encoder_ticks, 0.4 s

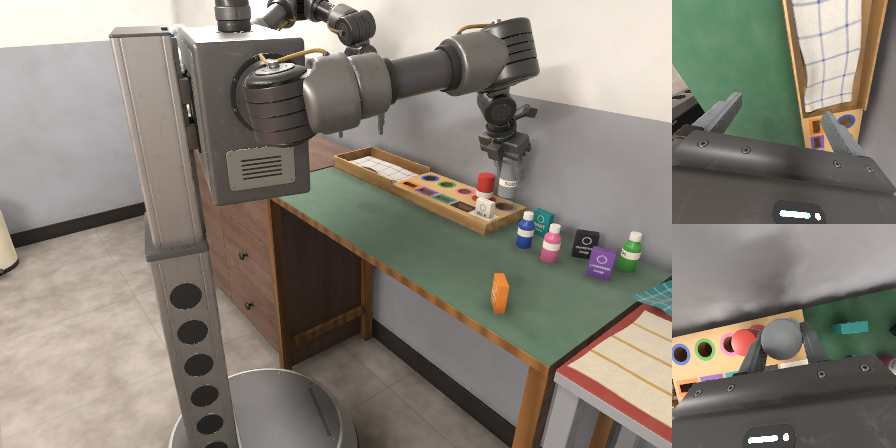R joints 99 6 -112 73 -55 -7 -37, 694 -42 125, 44 13 -89, 28 -96 0, 44. L joints 121 46 -123 126 -69 11 67, 437 317 167, 1 0 -100, 99 -16 1, 110. Torso joints 707. Base. Camera -97 -956 547, 30 84 -44, 94 -34 -2
3179,2113,769,2877,1422,1973,1625,44,3427,2568,645,3476,1258,2178,2806,110,707,0,0,2048

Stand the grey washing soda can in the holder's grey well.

3152,2108,761,2866,1441,1954,1619,41,3427,2569,645,3477,1259,2177,2807,110,707,0,0,2048
